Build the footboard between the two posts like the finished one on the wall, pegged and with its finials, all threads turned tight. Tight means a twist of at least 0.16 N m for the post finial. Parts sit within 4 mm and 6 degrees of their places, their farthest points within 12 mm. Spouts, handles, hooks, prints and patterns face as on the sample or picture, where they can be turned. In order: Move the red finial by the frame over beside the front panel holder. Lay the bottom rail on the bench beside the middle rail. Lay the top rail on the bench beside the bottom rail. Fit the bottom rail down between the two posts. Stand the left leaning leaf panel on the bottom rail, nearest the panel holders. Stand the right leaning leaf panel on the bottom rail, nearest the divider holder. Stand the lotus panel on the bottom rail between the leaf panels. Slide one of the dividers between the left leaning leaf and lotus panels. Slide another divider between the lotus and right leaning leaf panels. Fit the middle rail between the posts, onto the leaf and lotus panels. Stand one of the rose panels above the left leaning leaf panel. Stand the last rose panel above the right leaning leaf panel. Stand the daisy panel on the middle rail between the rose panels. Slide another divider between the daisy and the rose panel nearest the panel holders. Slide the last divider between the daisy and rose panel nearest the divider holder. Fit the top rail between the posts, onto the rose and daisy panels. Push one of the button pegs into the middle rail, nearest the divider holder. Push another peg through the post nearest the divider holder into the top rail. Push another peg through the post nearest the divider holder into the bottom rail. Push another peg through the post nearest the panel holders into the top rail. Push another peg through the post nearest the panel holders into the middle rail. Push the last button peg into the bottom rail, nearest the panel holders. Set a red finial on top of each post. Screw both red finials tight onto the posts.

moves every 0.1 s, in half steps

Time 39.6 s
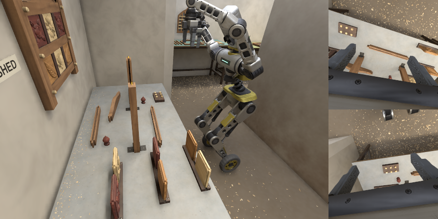C532 R560567597500600500528500404110e578535662 L537550520500600500528500404110e601525506

hold
R499506499496504496500 L499504499506496500500
R496514496491512489500 L500510497511488499500e501504472
R490526491486522479500 L498522496522478496500e501510445
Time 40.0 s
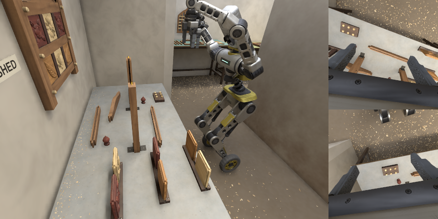C532 R559569596505600495522494403110e577537663 L537551519500600506534505406110e601525503

R484536485480532471500 L497532492534468495500e501518418
R482542481476540464500 L493540493544462494500e508526405
R482544478474546460500 L493546496549458493500e517528407
R482544478474548457500 L492548500553458492500e522532410
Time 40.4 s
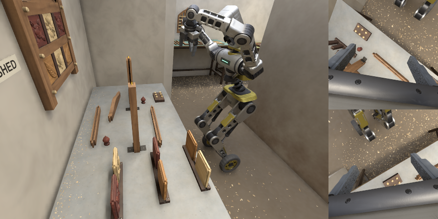C532 R556578592527592473488475404110e574544668 L536561518498593538560531426110e603530485

R482540478475550456500 L490546502553458492500e522544407
R480536477478550456500 L489546503552458490500e525550410
R480534477479548457500e489558525 L489546503552458490500e531550418
R478532477482548457500 L489546503552458490500e537550426
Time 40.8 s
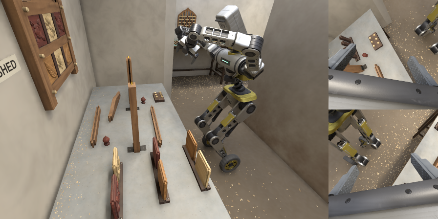C532 R551586587540574446446472421110e571556673 L533571519487572569580548464110e609540466

R476530479484550456500 L490544502552456490500e540552431
R475528477484550456500 L493546499551454492500e545552435
R472526480485550454500e504552522 L494546497549454490500
R468524482485548454500e505550521 L498548493546452491500
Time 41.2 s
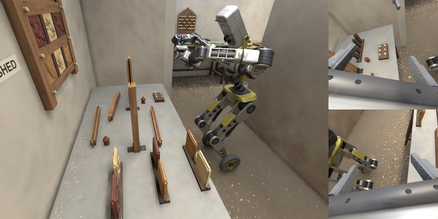C532 R546592582538553424414489450110e572566678 L532581519465545583588546512110e618551452

R467524483485548454500 L504550490543450491500
R465522485486548453500 L511546485541446491500
R461524486486550453500 L513544480538444488500
R458522489486550453500 L513538474533444484500
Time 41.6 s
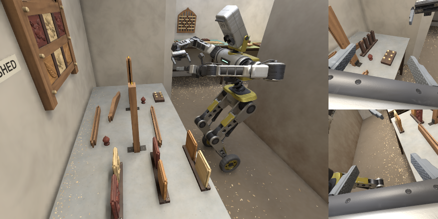C532 R537597579522533408403519484110e574574682 L534590515436525573577529557110e631563443

R459522492486548453500 L511532467532444480500
R457520494486548453500e516534515 L509528460530444479500
R456520495488548454500 L510530453528446474500
R456520498488548454500 L512532448528446472500e530498500
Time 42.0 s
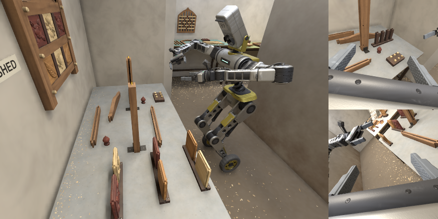C532 R528601578497520402416552513110e577580685 L537597506415525547549501587110e640566441

R456518498488550454500 L513534444527446467500e528508496
R459516498488550454500 L515542441525448463500e520516496
R462514501486550455500 L520544442524450462500e515518495
R466510502486552455500 L524546444525450461500e508524497
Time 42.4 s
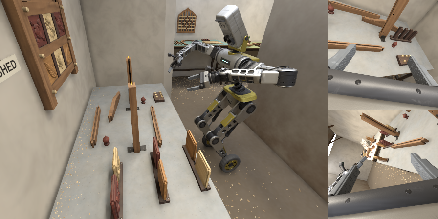C532 R520605578467517407448579533110e579582686 L541606494411542519509475596110e645569440

R473506500488554457500 L528544445523450459500e507522495
R479504502488552457500 L534542450522450458500e497516497
R482510511489552455500e491484495 L537540456522452458500e494510497
R484520521491552454500e491496495 L542534460522452455500e490494499
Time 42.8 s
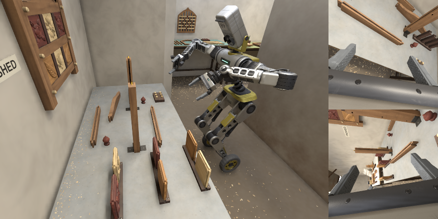C532 R515606579441525424491592537110e579579685 L548615484425566498466463586110e646573439

R489528527492550452500e490504493 L545526465522452455500
R492532533493548451500e490508496 L544516475519454458500
R496536537493548451500e487502491 L543508482516458461500
R502540540493550451500e484490488 L536500490514468467500
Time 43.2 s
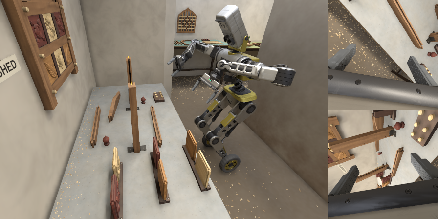C532 R514613586430546446537589527110e577580684 L558617479451586489430469564110e642568440

R506542541493550454500 L525496496510478477500
R511542542496550453500 L514498499506486487500
R516540544496552453500
R521536543496552453500 L500500500
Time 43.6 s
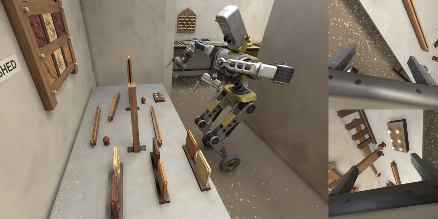C532 R517622595434568470571570502110e573577682 L560617479459591488422473557110e640566441

R528536541498552455500
R532530539499554456500
R539524538501554457500e479476478
R543518533502554456500e481470480
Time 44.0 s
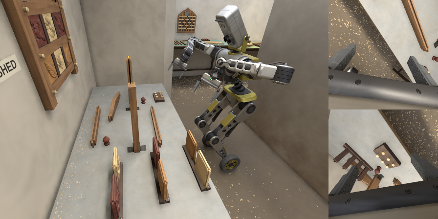C532 R525628604452587492585544470110e569573678 L560617478459591488423473557110e640566441

R547512529503556457500e478476477
R549504523504554460500e479482476
R549496517505550464500e482480478
R542492511506540470500
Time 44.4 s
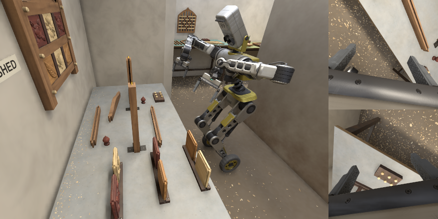C532 R535628608479597509576522439110e565568674 L560617479459591488423473557110e640566441

R529492504503528479500
R517496502502516489500
hold
R500500500501500499500
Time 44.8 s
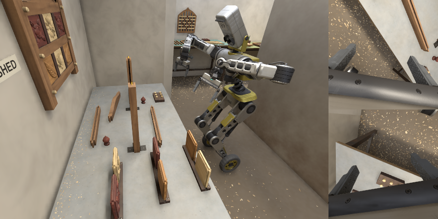C532 R538628609487598512571518432110e563567672 L560617479459591488423473557110e640566441

hold
R500500500
B500500503
B502500512
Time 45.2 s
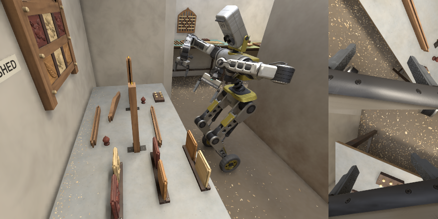C532 R538628608487598512572518433110e563567671 L561617478459591488422473557110e641566441

B503500525
R499500499 L501500499 B505500538
B506500549
R500500497 B507500558
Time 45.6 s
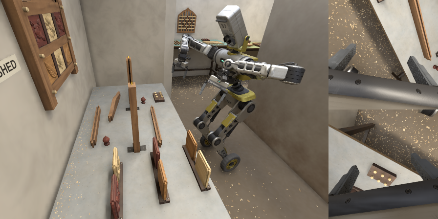C532 R532628594486598511579518442110e551567662 L571617468461591483416473547110e652566441

B508501565
L501500499 B509501572
B510501576
B510500578
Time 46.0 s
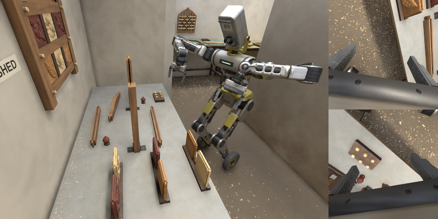C532 R525628568484598507590518460110e530567639 L591617454466591475408472527110e676566445

B510501577
B509501575
B509501571
B508500565
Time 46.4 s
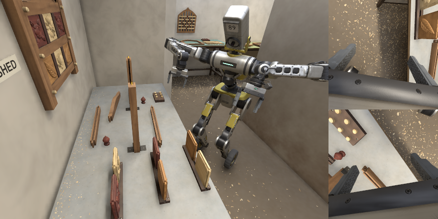C532 R525628541483598504597518481110e514567611 L614617444472591468404472507110e699566454

B507500556
B506500546
B504500535
R499500501 L497500500 B503500523
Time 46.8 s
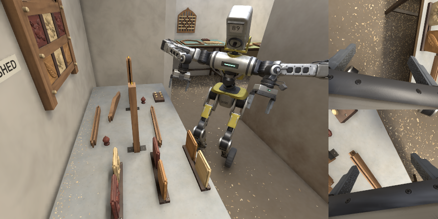C532 R527628526482598502598518494110e506567591 L628617441476591465404472494110e713566463

B501500511
R499500501 L497500500 B505500505
B514500506
B526501512
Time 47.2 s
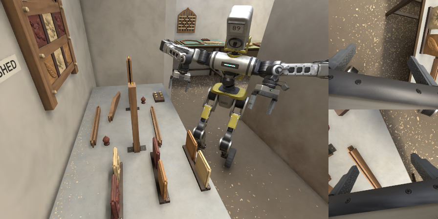C532 R526627521482598501598518496110e504567586 L629617438477591464404472492110e713566463

B537501518
B546501523
B554501527
B561501530
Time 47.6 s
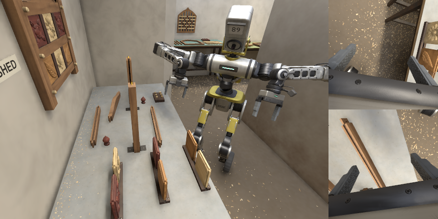C532 R519627496482598500598518503110e493567562 L627617420480591463405473485110e710566452

L501502499 B565502532
B566502532
B566502532
B563502531
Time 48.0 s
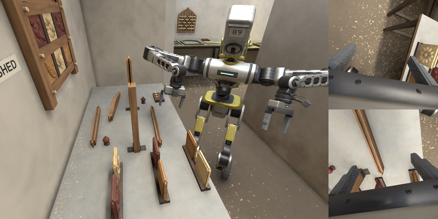C532 R511628460483598498598518512110e480567524 L626617396483591461407473476110e706566436

B559502529
B552501526
B544501522
B534501517
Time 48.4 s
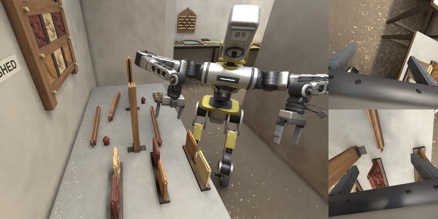C532 R508628433483598497596517520110e471567492 L627617377486591460409473469110e704566422

L499498501 B524500512
B512500506
hold
hold
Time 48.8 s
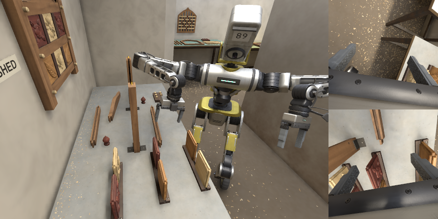C532 R508628427483598497596518521110e469567483 L628617373487591460409473468110e703566418

hold
hold
hold
hold
R500496500 L500496500
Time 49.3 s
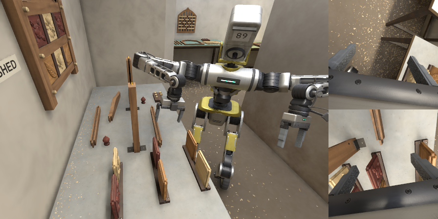C532 R508628428483598496596518521110e469567484 L628617373487591460409473468110e703566419

R500486500e500486500 L500486500e500486500
R500478500e500478500 L500478500e500476500
R500482500e500480500 L500482500e500480500
hold
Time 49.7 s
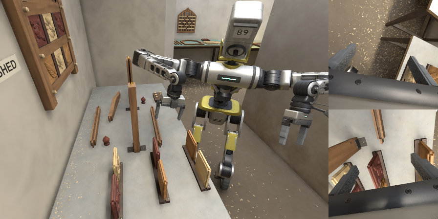C532 R507624428483598496596518521110e469563483 L628613373487591460409473468110e703562419

hold
hold
hold
R489504512499492499460
R473508527497482497460
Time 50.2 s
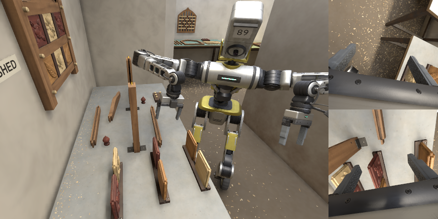C532 R506625429484599495595517525083e469564485 L628613373487591460409473468110e703562419

R453512546496470496464
R436516558494460495500
R421518566493452496500
R411518568494448497500
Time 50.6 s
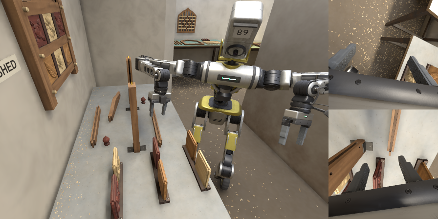C532 R491628442490599486584516552062e468579511 L628613373487591460409473468110e703562419

R405518563496448499500
R398518553500450500500e541564589
R389518537504452501500e526540545
R386522519507452501500
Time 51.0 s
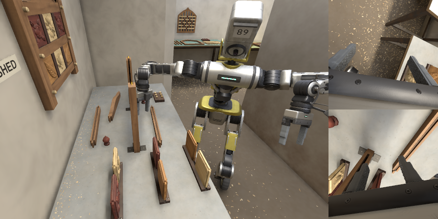C532 R472631451496599483563516576062e475593531 L628613373487591460409472468110e703562419

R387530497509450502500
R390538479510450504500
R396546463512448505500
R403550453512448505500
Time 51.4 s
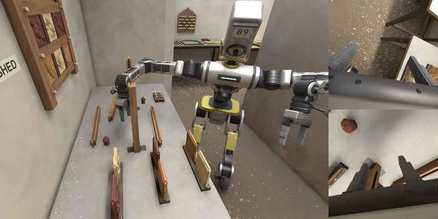C532 R449639448500599490531510594062e471587523 L628613373487591460409473468110e703562419

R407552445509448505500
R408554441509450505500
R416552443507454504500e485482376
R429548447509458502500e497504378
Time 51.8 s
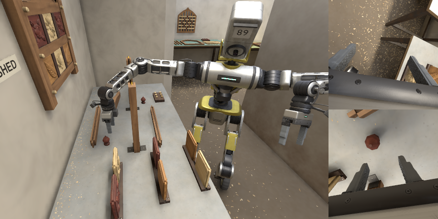C532 R430651438500600497495503600062e466578499 L628613373487591460409473468110e703562419

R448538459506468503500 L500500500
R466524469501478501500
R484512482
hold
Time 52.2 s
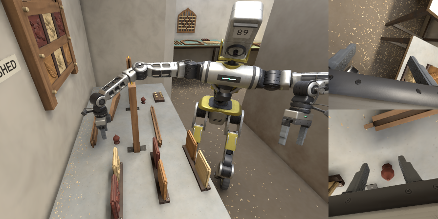C532 R422657432501600500479500598062e467581484 L628613373487591460409473468110e703562418

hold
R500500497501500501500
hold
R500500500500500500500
